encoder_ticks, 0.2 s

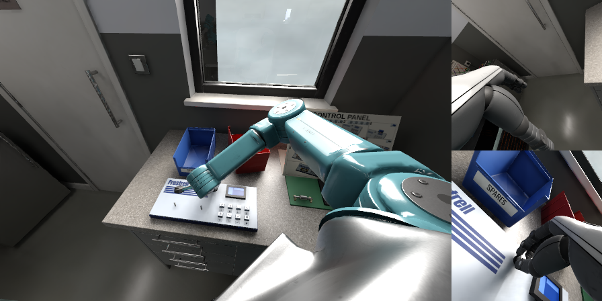R joints 85 38 -114 118 42 -98 131, 424 -234 51, -1 -10 -99, 72 -69 7, 5, tips 15 37 124, 24 57 126, 6 57 125. L joints 72 65 -31 124 74 -104 45, 419 320 352, 0 0 -100, -100 0 0, 96, tips 15 12 123, 21 -106 124, 4 -106 125. Torso joints 410. Base. Head -37 41. Camera 105 -50 565, 60 -45 -66, -60 -80 0
3017,2477,753,3386,2521,929,3544,5,15,37,124,24,57,126,6,57,125,2868,2789,1692,3456,2888,866,2560,96,15,12,123,21,-106,124,4,-106,125,410,0,0,2048,1629,2517

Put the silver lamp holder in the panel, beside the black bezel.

3019,2478,754,3388,2523,927,3543,9,15,36,124,24,60,126,6,60,125,2868,2790,1692,3456,2889,866,2560,96,15,12,123,21,-106,124,4,-106,125,410,0,0,2048,1629,2517
